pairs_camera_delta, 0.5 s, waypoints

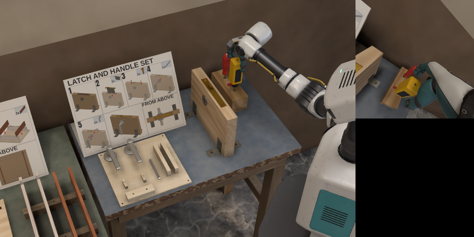R 228 -220 2034, 0 70 71, -38 -66 64, 79, tips 15 0 124, 23 94 126, 6 93 126, -10 40 66, -21 39 59. Base. Camera 1498, 0 -71 -71

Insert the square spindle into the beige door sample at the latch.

position x=-28 y=-2 z=-51 rotation rx=-0.1 ry=-9.4 rz=-10.1 grip=+2 thumb thumb_x=+0 thumb_y=-1 thumb_z=+0 index index_x=+0 index_y=+1 index_z=+0 middle middle_x=+0 middle_y=+1 middle_z=+0 ring ring_x=+0 ring_y=-1 ring_z=-1 little little_x=+0 little_y=+0 little_z=-1 | base forward=+0 left=+0 turn_left=+0.0
